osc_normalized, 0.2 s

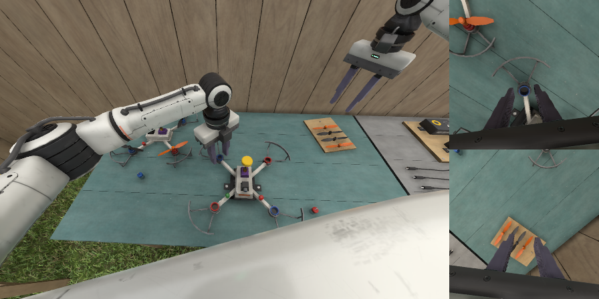R 469 -504 198, 0 1 -100, 92 39 0, 45. L 442 -68 65, 0 -1 -100, 47 -88 1, 45. Base. Camera 142 -16 514, 58 -14 -80, -23 -97 0

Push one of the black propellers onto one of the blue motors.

[-0.040, -0.128, -0.136, 0.082, 0.033, -0.170, 0.63, -0.014, 0.108, 0.164, 0.001, 0.002, 0.055, 0.30, 0.000, 0.000, 0.000]
